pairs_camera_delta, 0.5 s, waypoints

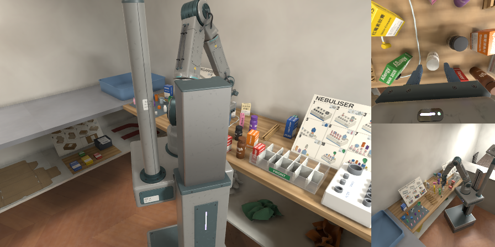R 201 -7 1185, 2 88 47, 70 32 -64, 55. Base. Camera 1450, -2 -89 -46

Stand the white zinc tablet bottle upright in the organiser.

position x=-1 y=+24 z=+12 rotation rx=+0.1 ry=+0.0 rz=+0.0 | base forward=+0 left=+0 turn_left=+0.0
